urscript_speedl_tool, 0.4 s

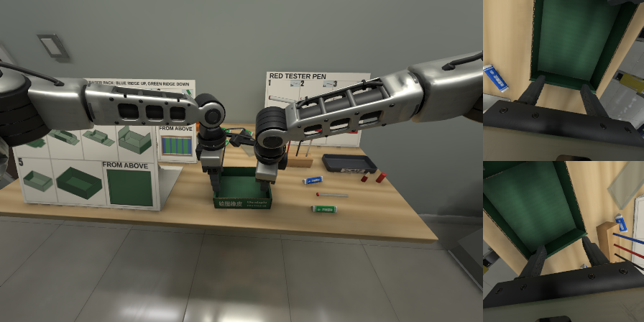R 72 342 340, 7 94 33, 19 -34 92, 69. L -71 351 342, 1 100 0, -2 0 -100, 70. Base. Head 0 40. Camera 412, 0 64 77, 100 0 0

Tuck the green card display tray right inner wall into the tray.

speedl(in_tool([-0.033, 0.000, -0.171, 0.36, 0.07, -0.27]), a=5) # right
rq_move(1) # right
speedl(in_tool([0.002, 0.026, -0.121, 0.05, -0.01, -0.02]), a=5) # left
rq_move(1) # left
set_base([0.000, 0.000, 0.000])
set_head([0.00, 0.00])
